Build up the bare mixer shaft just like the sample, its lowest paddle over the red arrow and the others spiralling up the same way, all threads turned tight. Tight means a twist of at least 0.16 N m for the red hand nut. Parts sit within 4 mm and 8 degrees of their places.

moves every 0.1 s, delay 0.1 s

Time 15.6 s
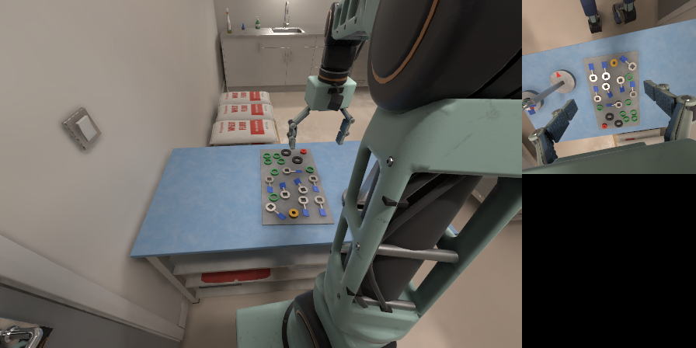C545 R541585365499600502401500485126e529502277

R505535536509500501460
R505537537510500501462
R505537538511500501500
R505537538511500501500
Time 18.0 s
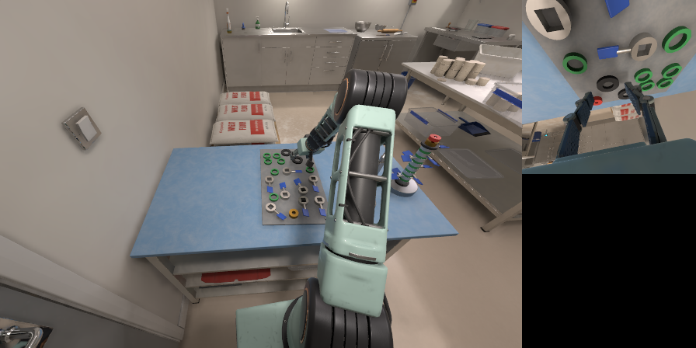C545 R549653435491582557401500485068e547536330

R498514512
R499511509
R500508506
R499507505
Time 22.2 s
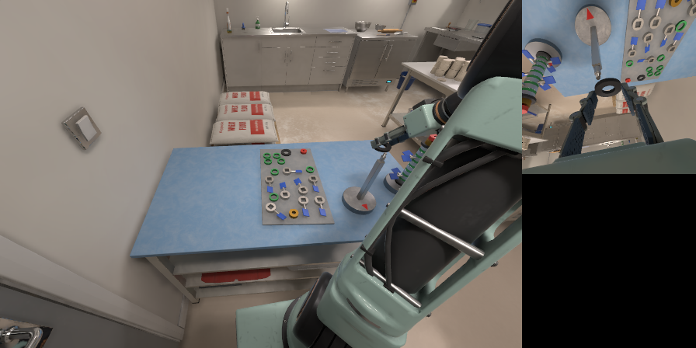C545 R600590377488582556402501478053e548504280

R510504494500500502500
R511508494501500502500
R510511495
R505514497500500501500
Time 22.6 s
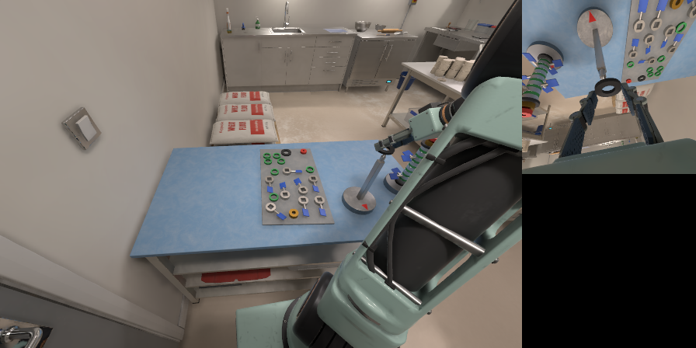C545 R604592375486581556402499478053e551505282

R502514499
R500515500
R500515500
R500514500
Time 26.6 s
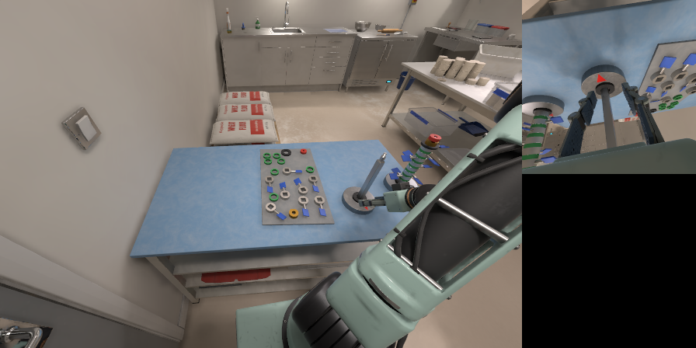C545 R604644359488581557402501479057e572515288

R467495482
R468500504499501500500
R470505524
R472508537499501500500
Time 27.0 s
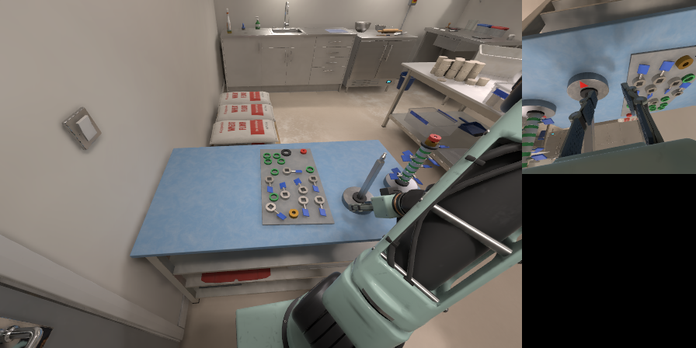C545 R589642353490581557402501481054e563509283

R473509544
R474509545500501500500
R474509546
R474508546500501500500
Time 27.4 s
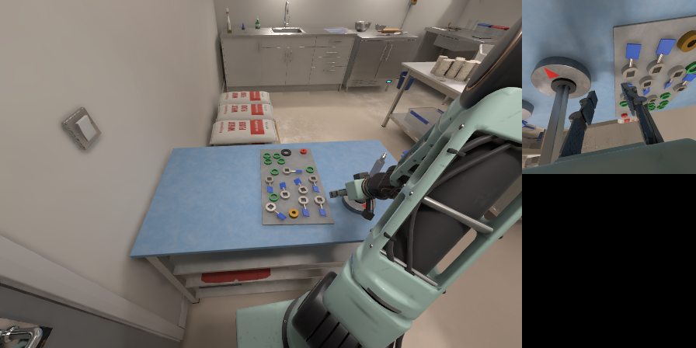C545 R579645369490582556402501482054e563512292

R475508545
R476508543500501500500
R479506537
R485504527500501500500
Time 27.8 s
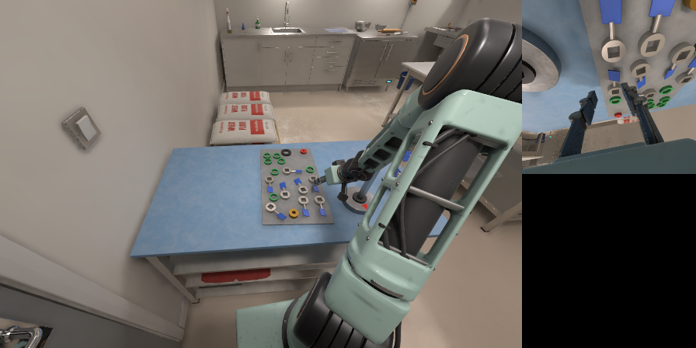C545 R566650391491582556401500483054e562518303

R492501516
R498500507
R500499502501500500500
hold
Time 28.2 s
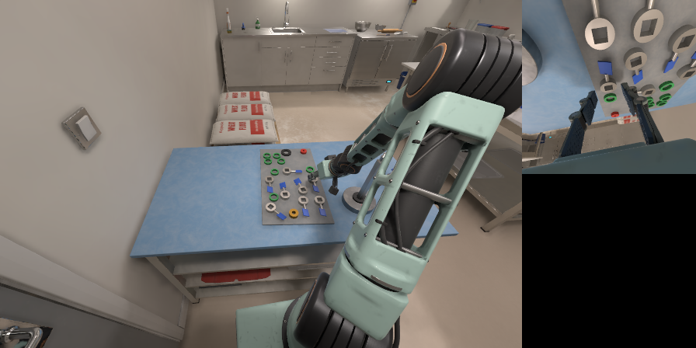C545 R562651397491583556401500484054e561521308

R500499500
hold
R500501501
R500505504
R500509508e502508510
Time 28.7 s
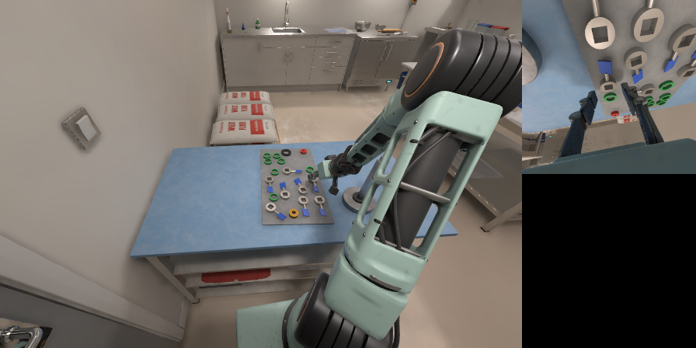C545 R563651397491582556401500484054e561521309

R499514512501500500500e501512515
R499515513e497513517
R499513511e496511515
R499509509e497508511
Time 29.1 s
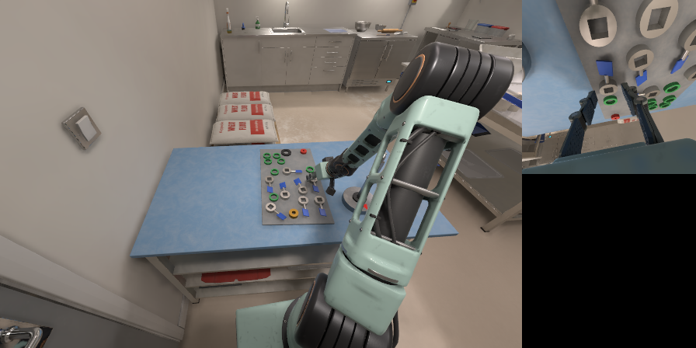C545 R562656401491582557401500485054e561525315

R500508507e497507509
R500506504e498505506
Re499502503
hold
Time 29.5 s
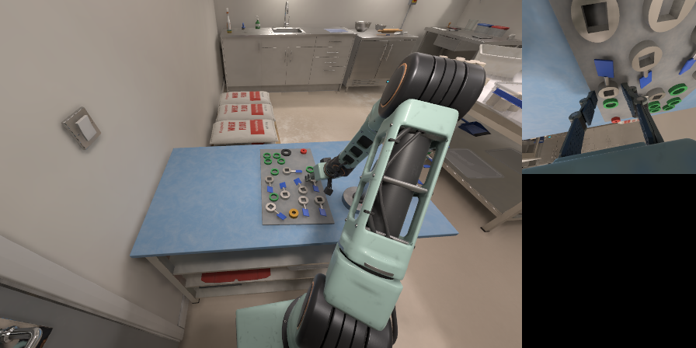C545 R562660404491582557401500484054e560528318

hold
R499500500500500500480
hold
hold
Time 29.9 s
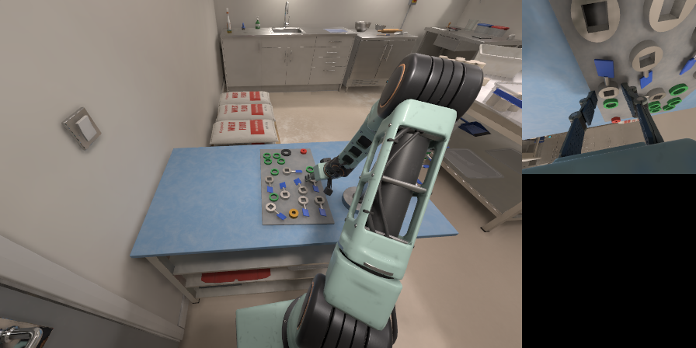C545 R562660405491582557401500485054e560529319

hold
hold
hold
R500497500
R501491500500500500490
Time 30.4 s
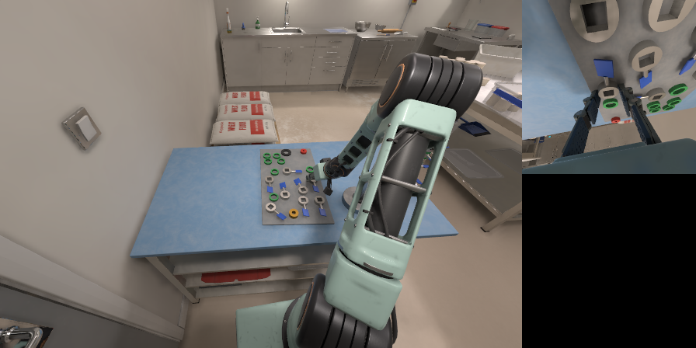C545 R562660405491582557401500485041e560528319

R501484500
R501479497500500501500
R502476496e517490477
R505474496501500500500e497485483
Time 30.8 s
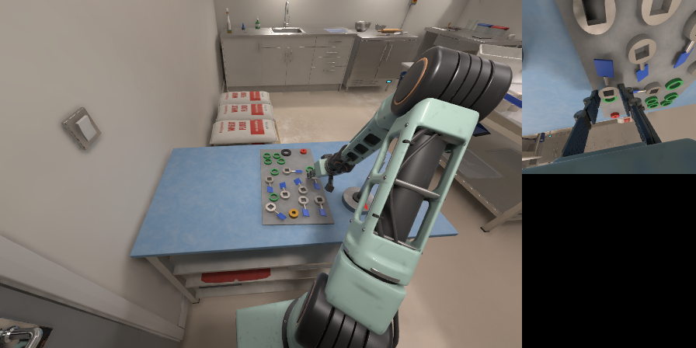C545 R562654404491582557401500485041e564526313

R506472490e476479486
R511464483500499500500e469474480
R517459475
R519458473
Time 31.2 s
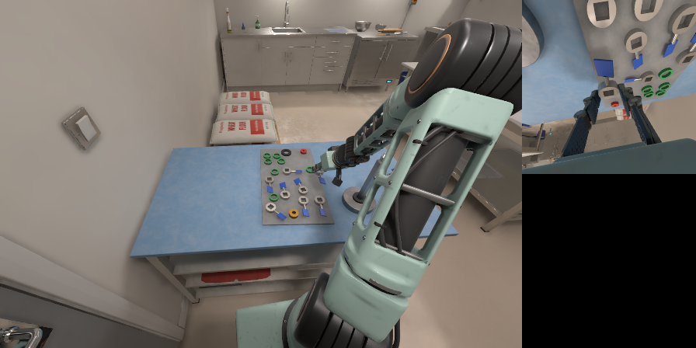C545 R565641399491581557401500484041e558517304

R520459474499499500500
R521459475499498500500
R523458476500497500500
R525458476500496500500
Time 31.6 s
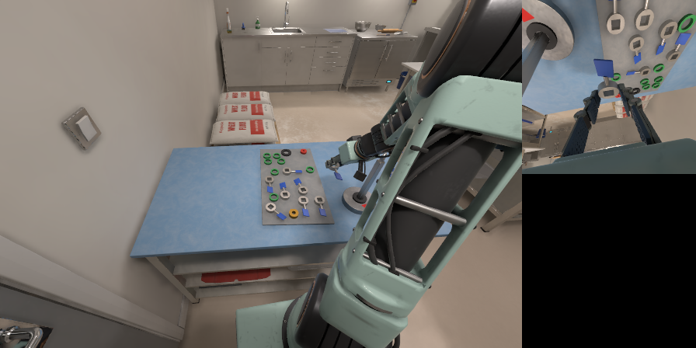C545 R574622388490582557402500482041e549507291

R526459478500495500500
R527460479500494500500
R527460481500494500500
R527463482500495500500
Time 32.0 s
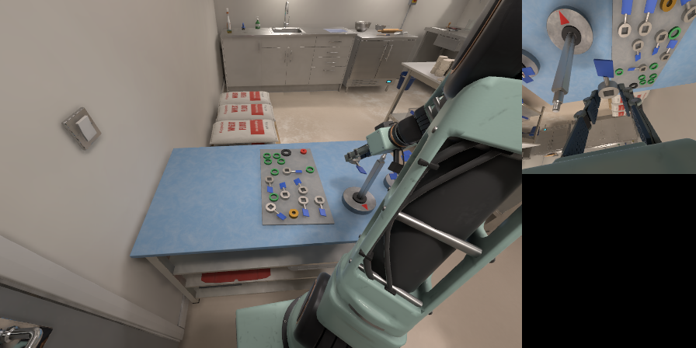C545 R583607379487582556403500476041e546504280

R523469485500495500500
R515479490
R508489495500498500500
R503495498
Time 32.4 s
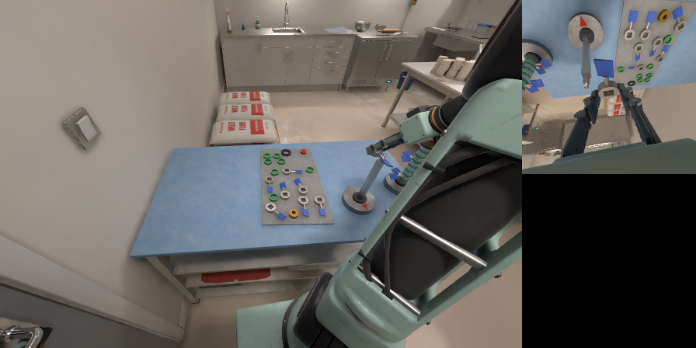C545 R594591371482582555405500469041e546503277

hold
hold
R507501503
R514502505
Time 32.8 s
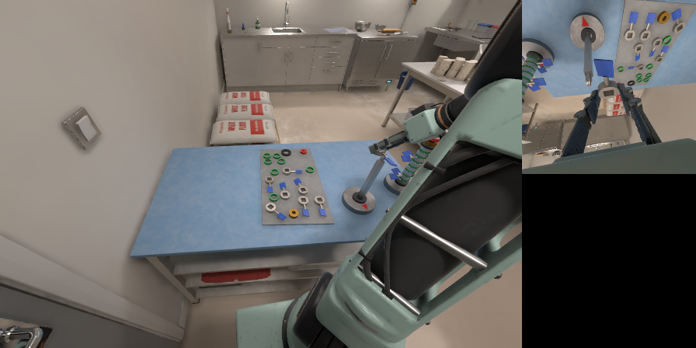C545 R595590371482582554405500468041e547503277

R520503507
R521504507
R516508506
R509512503
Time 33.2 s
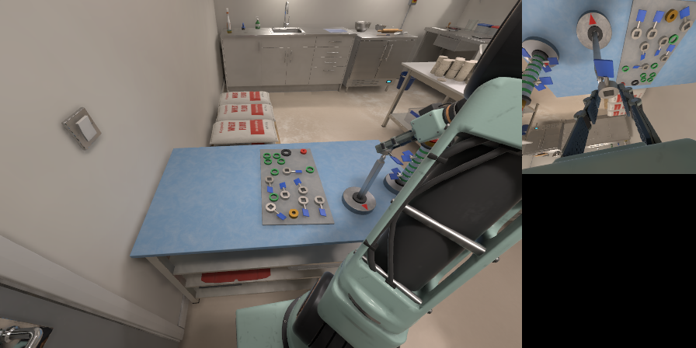C545 R602591373482582554405500468041e552506282

R503513501
R500514499
R500515500
R500516500
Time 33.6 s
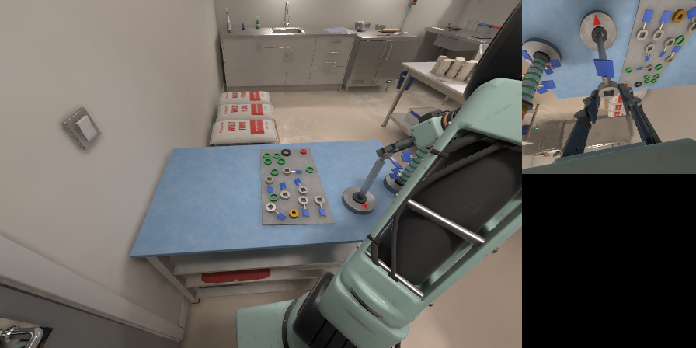C545 R605598374482582554405500468041e555507285

R500516500
R499517500
R499526500
R500536500
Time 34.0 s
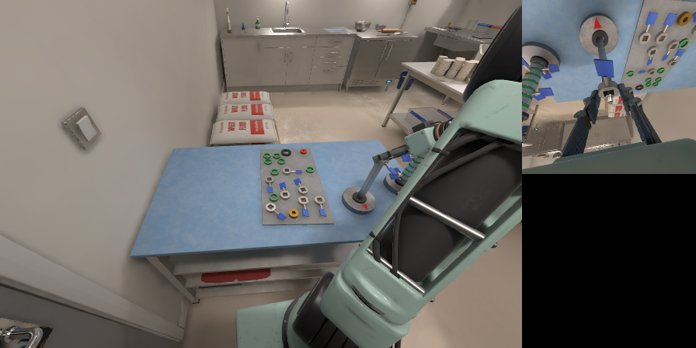C545 R605605374482582555405500468041e557508287

R501544500
R500547500
R499548500
R500548500
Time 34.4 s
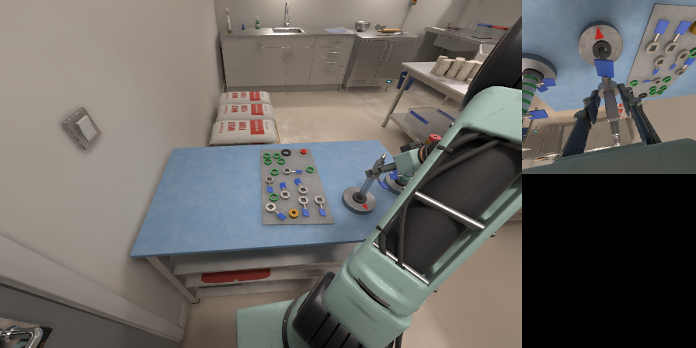C545 R605623375481582555405500468041e564513292

R500547499
R500545499
R500534499
R499525500
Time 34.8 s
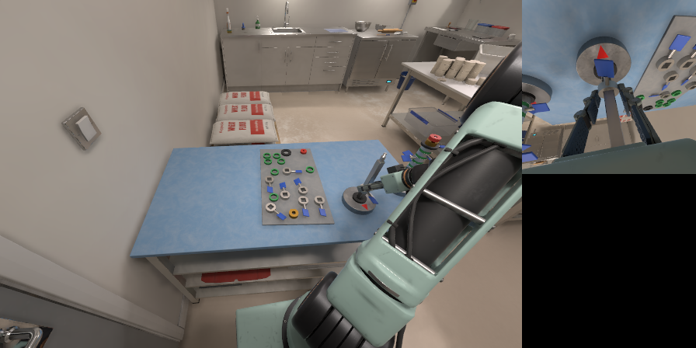C545 R605644374482582555405500468041e574521298

R500516500
R499511499
R500505499
hold
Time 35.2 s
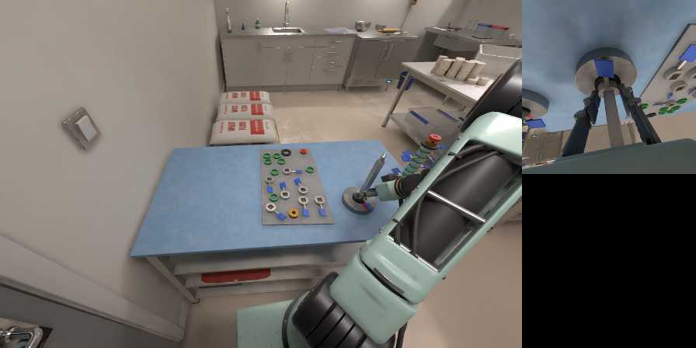C545 R605653375482582555405500468041e579526300

R500500500
hold
R500501500500500500513
hold
hold
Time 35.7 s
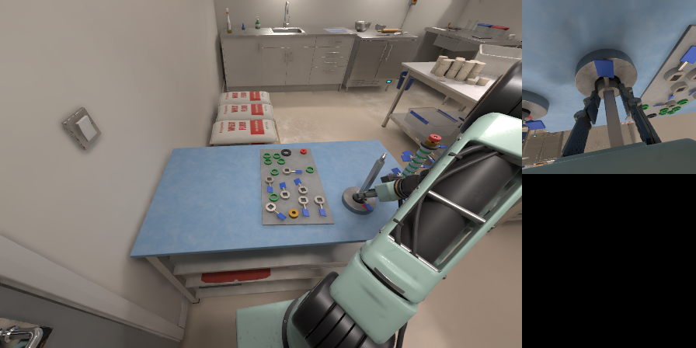C545 R605653375482582555405500468041e579526300

hold
R500498499
R501493496
R503486491
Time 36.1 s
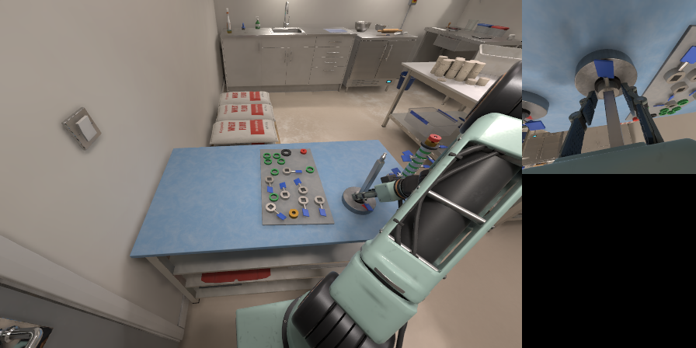C545 R605653374482582555405500468054e579526300

R506474483
R507466478
R504476484e493487481
R501493495499500501500e507497483
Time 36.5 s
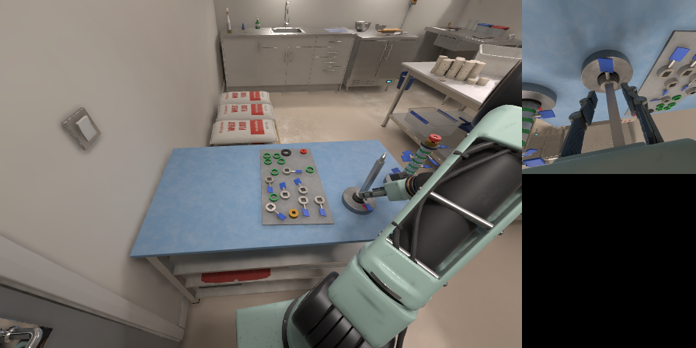C545 R607643368482582555405501469054e574519294

Re514502483
Re515503482
Re515503481
Re514503482
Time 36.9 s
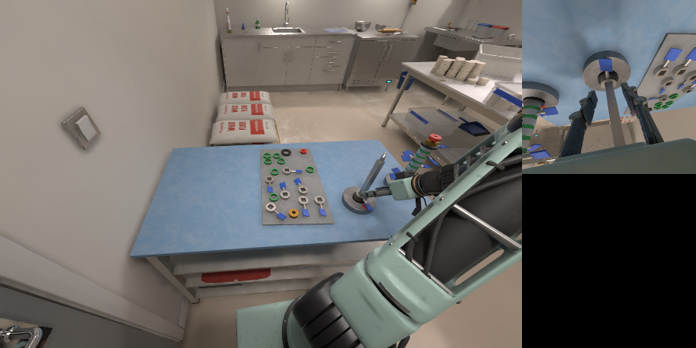C545 R608641366482582554405500469054e578519287

Re514504482
Re514505482
R500500501e514506482
R500499501e513507483
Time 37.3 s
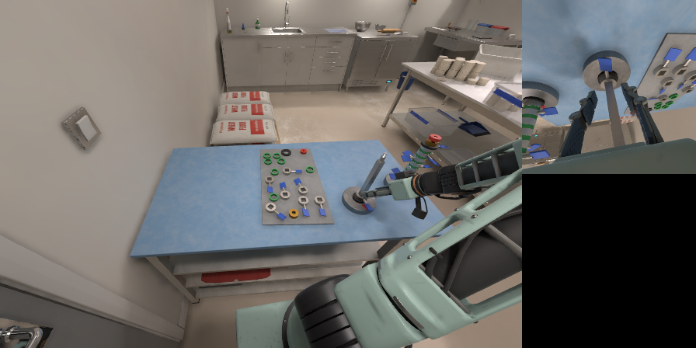C545 R608641366482582554405500469054e585520279

Re513507484
R499490496501501500500
R496471487501502500500e482483480
R489456483500503500500e465472480
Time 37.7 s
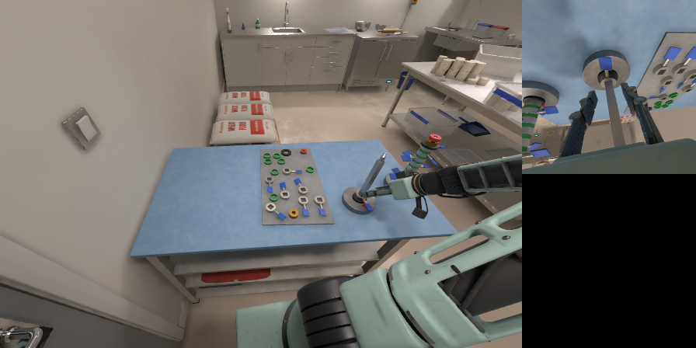C545 R607640366482582554405500469054e588522272

R481450486500504500500e452467485
R475451491500505501500
R472453493500506501500
R472453493500506501500
